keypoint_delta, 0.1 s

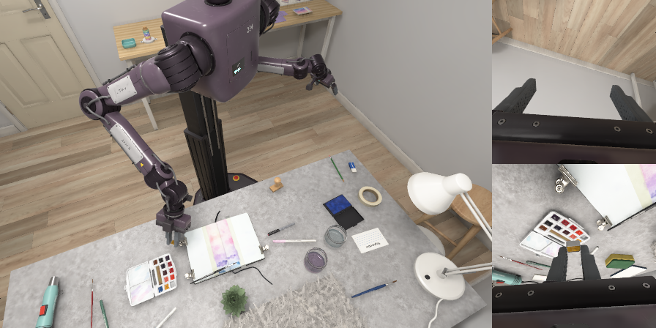R -276 891 335, -15 87 -47, 95 0 -31, 19. L 409 797 1117, 47 82 32, -61 4 79, 110. Base. Camera 1776, -1 79 61, 100 1 0

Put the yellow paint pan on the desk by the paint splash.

R482501509521500489515500503 L500500500500500500500500500 B500500500
